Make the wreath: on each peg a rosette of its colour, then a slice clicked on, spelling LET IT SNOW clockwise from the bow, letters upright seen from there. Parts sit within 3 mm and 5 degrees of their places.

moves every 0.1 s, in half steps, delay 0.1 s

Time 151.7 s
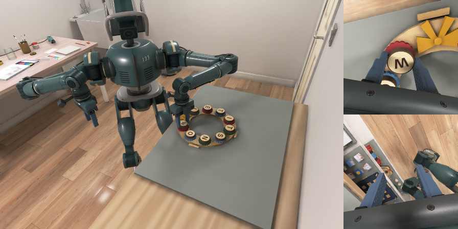C538 R402656436500600500429500570054e334620459 L503680456500600499580500561045e564625501

L498510500
L498500500
L498498500
hold
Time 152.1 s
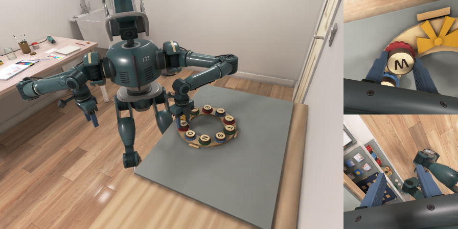C538 R402656436500600500429500570054e334620459 L503681456500600500580500561044e564625501

hold
hold
L500484498
L500468498
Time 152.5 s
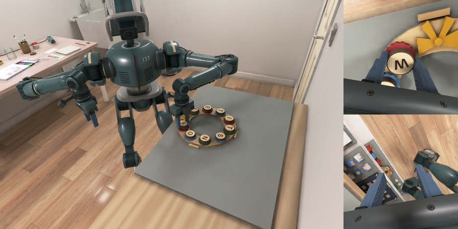C538 R402656436500600500429500570054e334620459 L503679456500600500580500561044e564624501

L500464500
L500470500
L500478498500498500500
L500486498
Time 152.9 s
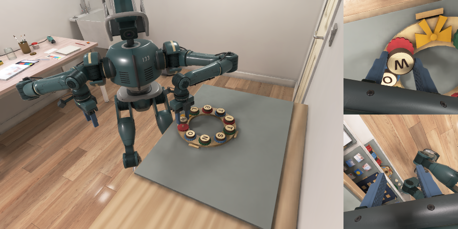C538 R402656436500600500429500570054e334620459 L503673456500600500579500561044e564622501

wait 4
L500500500
hold
hold
L500516502500502500500
L500530502498504498500
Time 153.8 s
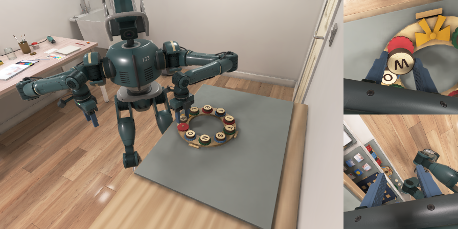C538 R402656436500600500429500570054e334620459 L503672455500600500579500561044e564622501

L502536502
L500532500e504508503
L500530500e504508503
L500524500e504506503
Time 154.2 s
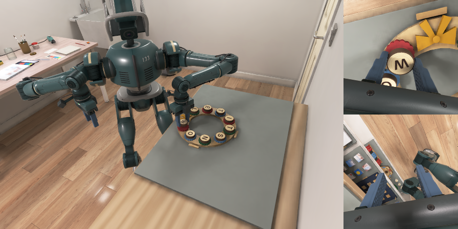C538 R402656436500600500429500570054e334620459 L503680456501600499580500560044e564624501

L500522500
L502520500500500500500
L502516502
L502514502
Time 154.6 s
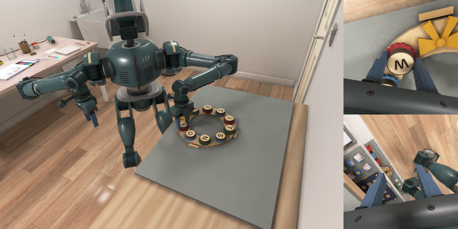C538 R402656436500600500429500570054e334620459 L503683456501600499580500560044e564625500

L502504502
L502496502
L502494502
hold
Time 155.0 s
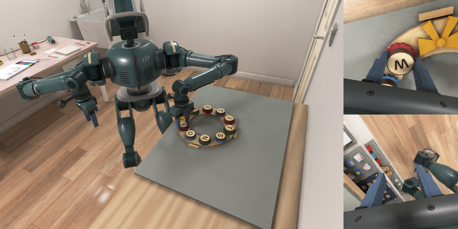C538 R402656436500600500429500570054e334620459 L503682456501600499580500560044e564625501

hold
L502490500
L502486500
L500496500
